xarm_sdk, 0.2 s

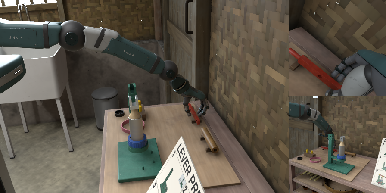R 779 281 36, -3 7 -100, 97 25 -1, 28, tips 15 26 124, 24 68 125, 6 68 125. Base. Camera 761 -727 584, -16 89 -42, 99 15 -7
arm.set_servo_cartesian([778.9, 280.5, 36.2, -179.3, -4.2, 104.1])
arm.set_gripper_position(244)
arm.move_thumb(15.4, 25.6, 124.0)
arm.move_index(23.9, 68.1, 125.0)
arm.move_middle(6.1, 68.1, 125.0)
base.move(0.0, 0.0, 0.0)

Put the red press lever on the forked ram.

arm.set_servo_cartesian([779.5, 281.2, 36.7, -179.3, -4.1, 104.1])
arm.set_gripper_position(246)
arm.move_thumb(15.5, 25.4, 124.0)
arm.move_middle(6.1, 68.2, 125.0)
